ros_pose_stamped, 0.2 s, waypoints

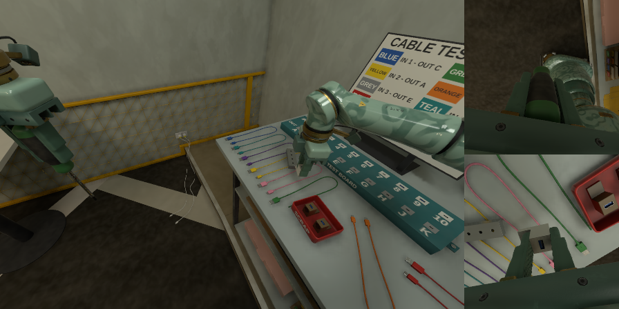R 543 -190 80, -1 -1 -100, -100 0 1, 23. L 382 322 264, 0 0 -100, -2 -100 0, 29. Base. Camera 175 4 466, 74 3 -68, 5 -100 0
right_pose: {position: {x: 0.5429, y: -0.1898, z: 0.0797}, orientation: {x: 0.706, y: -0.708, z: 0.003, w: 0.007}}
right_gripper: {position: 0.0228}
left_pose: {position: {x: 0.3824, y: 0.3220, z: 0.2640}, orientation: {x: -1.000, y: 0.009, z: 0.000, w: 0.001}}
left_gripper: {position: 0.0287}
base: {forward: 0.0000, left: 0.0000, turn_left: 0.000}

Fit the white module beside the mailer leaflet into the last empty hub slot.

right_pose: {position: {x: 0.5425, y: -0.1902, z: 0.0799}, orientation: {x: 0.706, y: -0.708, z: 0.003, w: 0.007}}
right_gripper: {position: 0.0000}
left_pose: {position: {x: 0.3815, y: 0.3216, z: 0.2635}, orientation: {x: -1.000, y: 0.003, z: 0.000, w: 0.002}}
left_gripper: {position: 0.0190}
base: {forward: -0.0081, left: 0.0162, turn_left: 0.000}
